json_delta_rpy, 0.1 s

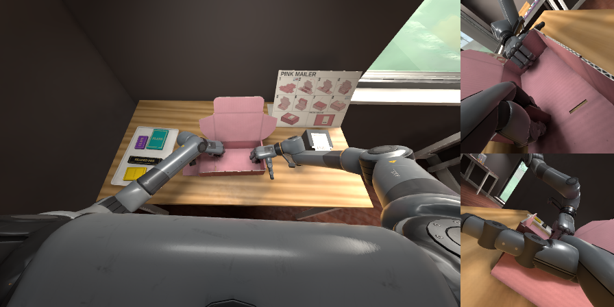R 466 -107 808, -4 37 -93, -6 93 37, 12, tips 123 4 47, 23 30 93, 6 35 94, -12 32 89. L 494 90 820, 20 1 -98, -17 98 -3, 0, tips 18 -40 122, 24 -54 124, 6 -53 123, -13 -50 120. Base. Head 3 61. Camera 110 5 1541, 48 2 -88, 4 -100 0

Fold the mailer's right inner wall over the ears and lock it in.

{"right": {"position": {"x": -0.7, "y": -0.7, "z": -0.7}, "grip": 0.15, "index": {"index_x": 0.0, "index_y": 2.0, "index_z": 1.7}}}
